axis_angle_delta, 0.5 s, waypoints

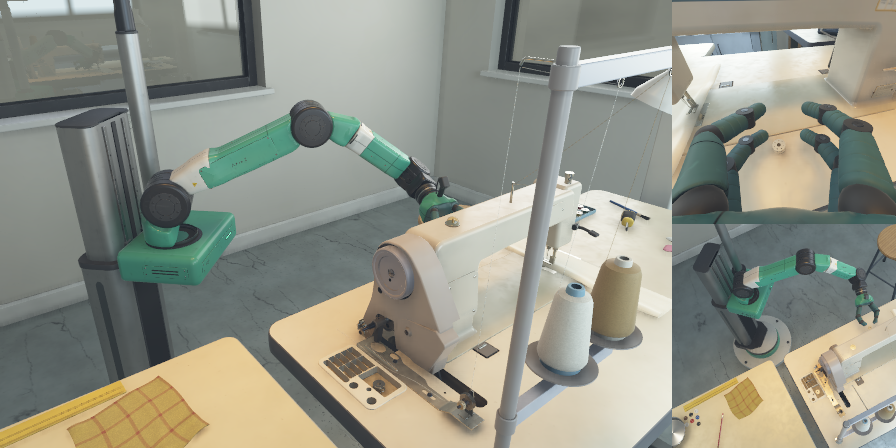R 769 -8 63, 49 -80 -34, -85 -52 1, 39, tips 18 -27 147, 18 28 147, -18 27 147, -18 -28 147. Camera 642 -1097 601, -14 90 -42, 99 15 -1

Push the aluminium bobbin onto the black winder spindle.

position: 0.4 0.3 -0.2; rotation: -0.07 -0.57 -0.82 1.8; gripper: 3.9; thumb: 0.0 0.0 0.0; index: 0.0 0.0 0.0; middle: 0.0 0.0 0.0; ring: 0.0 0.0 0.0
